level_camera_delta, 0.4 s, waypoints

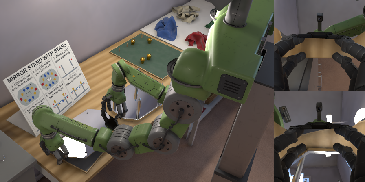R -25 1114 1162, -10 99 -10, -76 -1 65, 52, tips 18 -34 147, 18 34 147, -18 34 147, -18 -34 147. L -248 1115 897, 8 99 13, 77 2 -64, 51, tips 18 34 146, 18 -34 147, -18 -33 147, -18 34 147. Base. Camera 1172, 5 64 77, 100 -8 0

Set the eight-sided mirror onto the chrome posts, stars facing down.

R497444495498500501499t501501500m500500500r500499500 L505446506500501499501t501500500i500499500m500500500r500500500 B500500500
